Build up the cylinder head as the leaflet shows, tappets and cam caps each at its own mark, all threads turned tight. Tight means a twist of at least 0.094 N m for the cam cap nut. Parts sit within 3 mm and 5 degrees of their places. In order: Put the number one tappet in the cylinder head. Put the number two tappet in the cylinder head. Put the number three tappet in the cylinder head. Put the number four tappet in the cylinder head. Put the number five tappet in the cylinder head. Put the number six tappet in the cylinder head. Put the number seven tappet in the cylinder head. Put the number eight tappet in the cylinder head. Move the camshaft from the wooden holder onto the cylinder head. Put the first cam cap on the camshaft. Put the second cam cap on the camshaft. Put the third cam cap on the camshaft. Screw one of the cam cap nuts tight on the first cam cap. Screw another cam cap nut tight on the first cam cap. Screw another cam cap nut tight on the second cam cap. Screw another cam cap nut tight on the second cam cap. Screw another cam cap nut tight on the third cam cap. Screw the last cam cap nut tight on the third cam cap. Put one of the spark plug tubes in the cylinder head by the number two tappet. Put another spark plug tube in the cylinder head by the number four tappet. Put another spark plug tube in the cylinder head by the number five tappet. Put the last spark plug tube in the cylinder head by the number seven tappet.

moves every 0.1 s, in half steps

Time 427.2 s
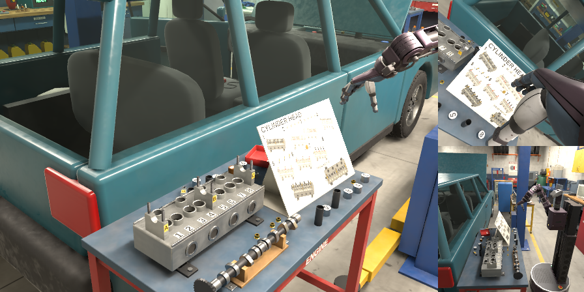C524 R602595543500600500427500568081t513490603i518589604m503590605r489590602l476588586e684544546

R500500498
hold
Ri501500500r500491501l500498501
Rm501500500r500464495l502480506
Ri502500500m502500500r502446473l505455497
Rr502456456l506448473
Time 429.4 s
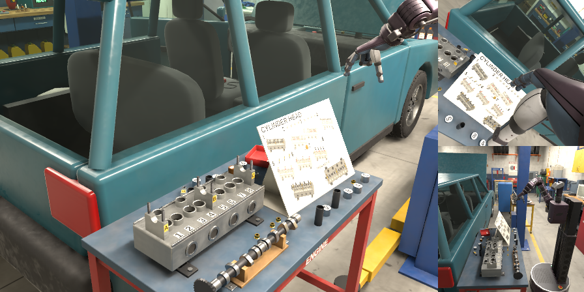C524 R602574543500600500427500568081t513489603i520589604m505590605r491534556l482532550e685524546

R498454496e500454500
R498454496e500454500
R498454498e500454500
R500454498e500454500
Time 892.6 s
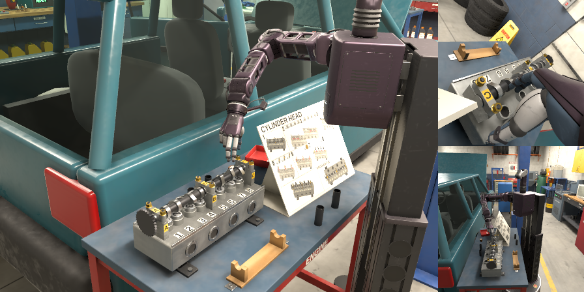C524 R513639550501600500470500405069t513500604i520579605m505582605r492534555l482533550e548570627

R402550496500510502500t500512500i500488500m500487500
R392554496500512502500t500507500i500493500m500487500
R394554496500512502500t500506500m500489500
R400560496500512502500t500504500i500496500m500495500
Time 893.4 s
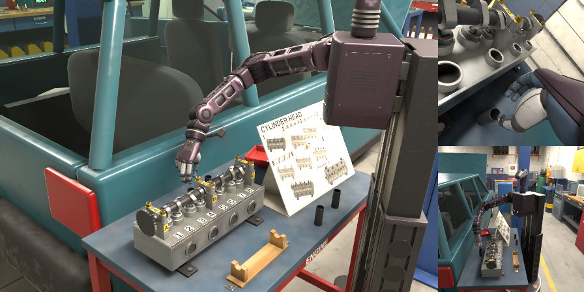C524 R481660549501600499459500409029t513521604i520561605m505563605r492534554l482533549e535587608

R500518500m500503501r500500501l500500501
hold
hold
hold
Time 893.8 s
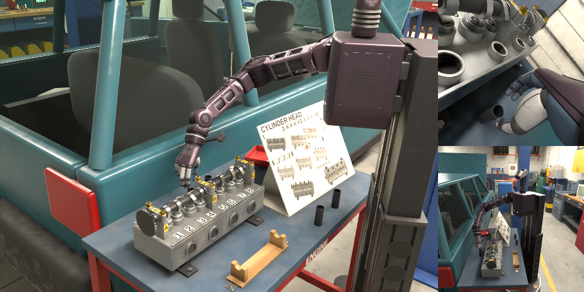C524 R481664550500600500458500409038t513514604i520564605m505565606r492534555l482533550e535589607

R502516498502502502500
R502534500e498514488
R502546500
R500542500
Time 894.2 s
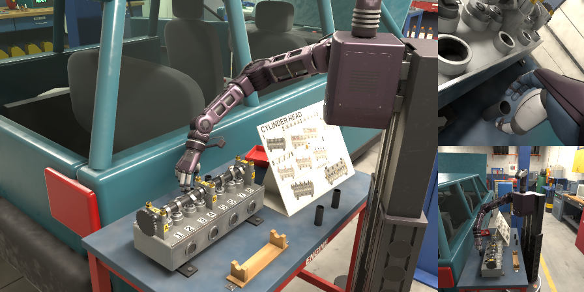C524 R481670550499600500458500409038t513514604i520564605m505565606r492534555l482533550e535591605

R502526498
hold
R502500498
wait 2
Rt500505500i500495500m500494500
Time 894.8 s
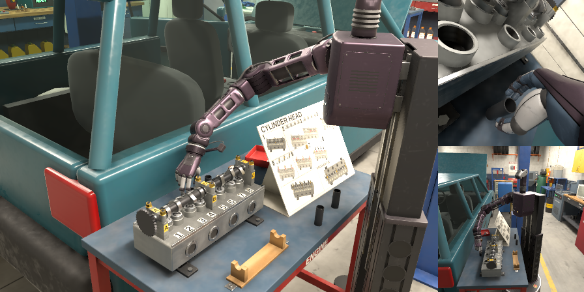C524 R481672550499600500458500409038t513514604i520564605m505565606r492534555l482533550e535594604

hold
Rt500505500i500495500m500494500
Rt500504500i500495500m500494500
Rt500504500i500495500m500494500
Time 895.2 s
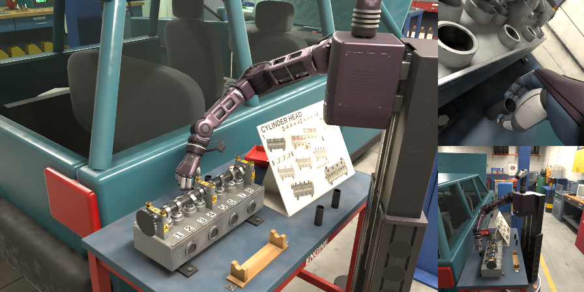C524 R481672550499600500458500409025t513520604i520558605m505557606r492534555l482533550e535594604

Ri500495500m500494500
Rt500504500i500495500m500494499
Rt500499500i500495500m500499499
Ri500495500
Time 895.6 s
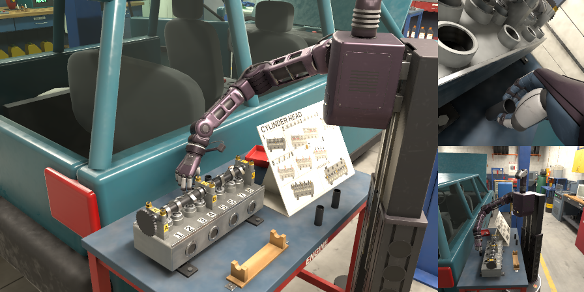C524 R481672550499600500458500409020t513520605i520553606m505553605r492534555l482533550e535594604

Rt500504499i500499499m500497499l501500499
R500484498t500506499r500500498l501500498
R500454498
R498422490r500500498l500500498
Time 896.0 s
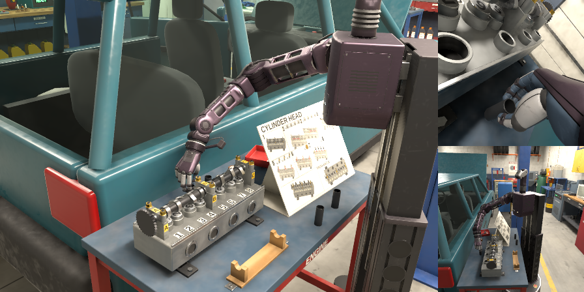C524 R481669550499600500458500409019t513521604i520553605m505552605r492534554l482533549e535592605

R494396478t500504499
R489392460500506498500r500501499e474422504
R481396440500514498500e464418483
R473416418500524498500
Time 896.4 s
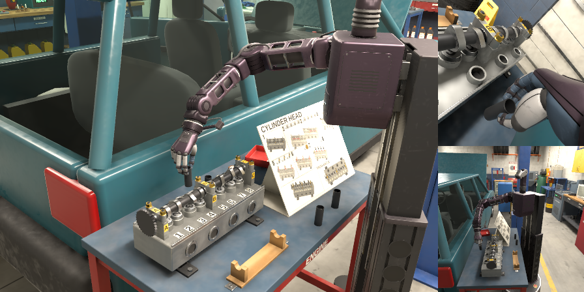C524 R478650544500600500454500411019t513521604i520553605m505552605r492534553l482533548e531578606

R470434401500530500500
R466450389500532500500
R464462385498532500500
R462468383498532500500
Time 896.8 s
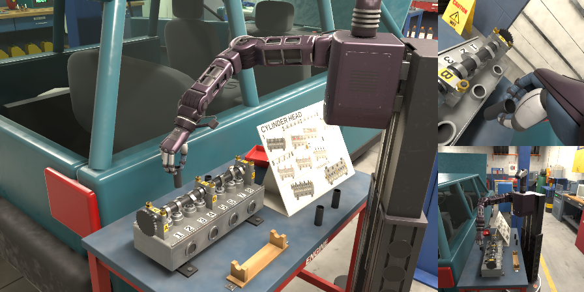C524 R471639522500600500436500423019t513521604i520553605m505552605r492535553l482533548e522569592

R460470385500532500500e470490393
R462474383500534500500
R462478383500534500500e486518382
R470500403498528500500e498546400
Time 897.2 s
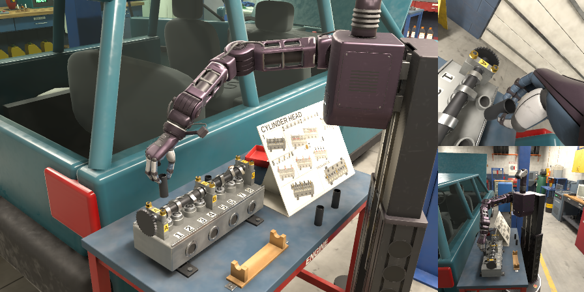C524 R464635500501600500421501439019t513521604i520553605m505552605r492535553l482533548e517569571

R481530440500516500500e507564428
R492542474e511554462
R500528494500502502500
hold
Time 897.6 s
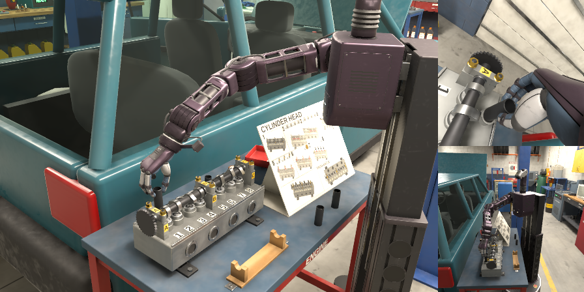C524 R462640494501600500418501443019t513521604i520553605m505552605r492535553l482533548e519579561

R502500500
Rt501503500r500500499
hold
hold
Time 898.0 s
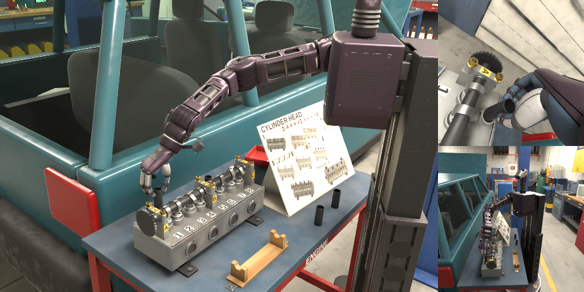C524 R462640494500600500418500443019t514521605i520553605m505552605r492535552l482533548e519579561

R498502502
R494504504
R494508502e504518494
R498508500e506520498
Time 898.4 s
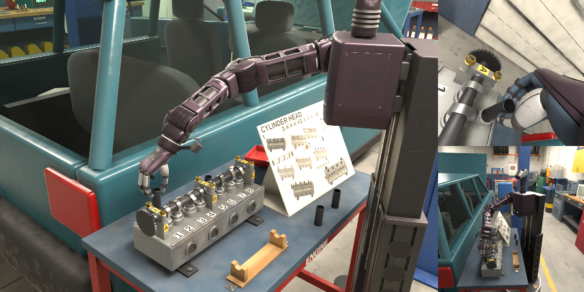C524 R461642495501600500418500443019t514521605i520553605m505552605r492534552l482533548e519580560

hold
hold
hold
hold
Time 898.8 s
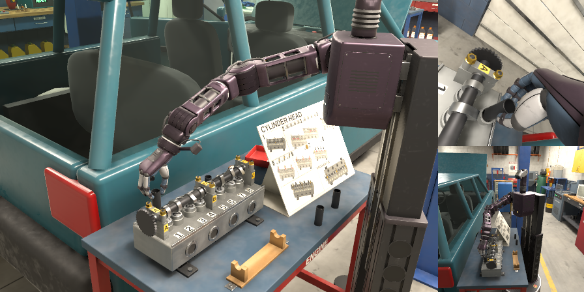C524 R461642495500600500418500443019t514521605i520553605m505552605r492534552l482533548e519582560

hold
hold
R504498500
hold
hold
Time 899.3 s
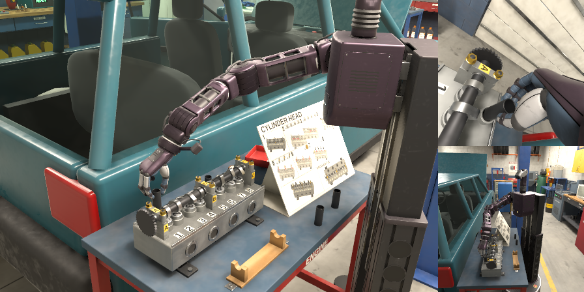C524 R461642495500600500418500443019t514521605i520553605m505552605r492534552l482533548e519582561

hold
hold
Re502510500
hold
R504500498
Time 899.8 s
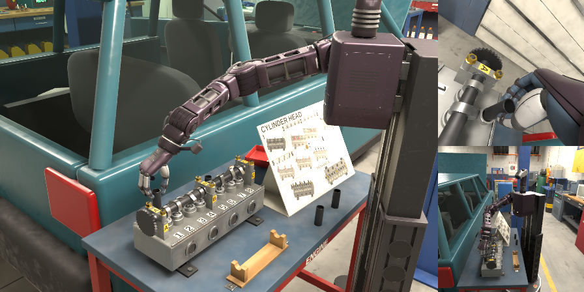C524 R461642495500600500418500443019t514521605i520553605m505552605r492534552l482533548e520583561

Re502508500
hold
Rt499504499
hold
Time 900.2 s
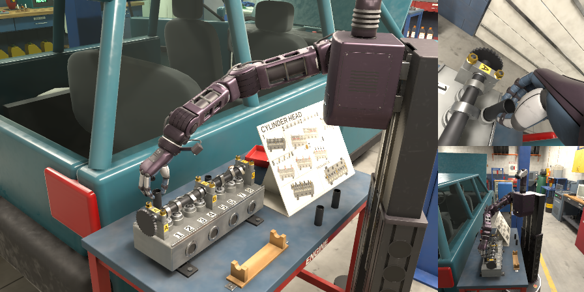C524 R461642495500600500418500443019t514521605i520553605m505552605r492534552l482533548e520584561

hold
hold
R502500500
R502502500
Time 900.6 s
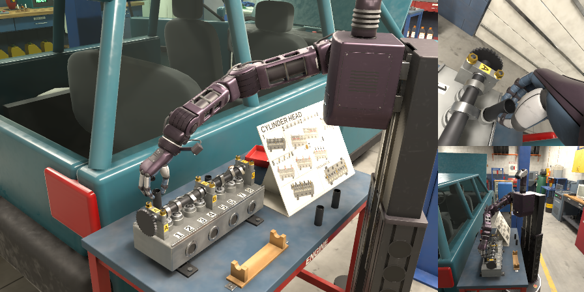C524 R461642495500600500418500443019t513521604i520553605m505552605r492534552l482533548e520584561

R502506500
R502508500
R502508498
R502506498
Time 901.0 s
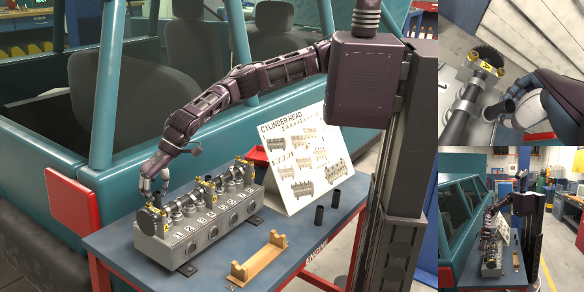C524 R461644495500600500418500443019t513521604i520553605m505552605r492534552l482533548e520585561

hold
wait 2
R502502498
R504506498
R504510498
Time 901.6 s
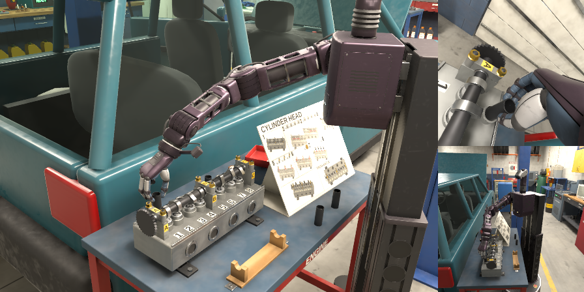C524 R461645495500600500418500443019t513521604i520553605m505552605r492534552l482533548e521585560

R504512498
R502510498
R502508496
hold
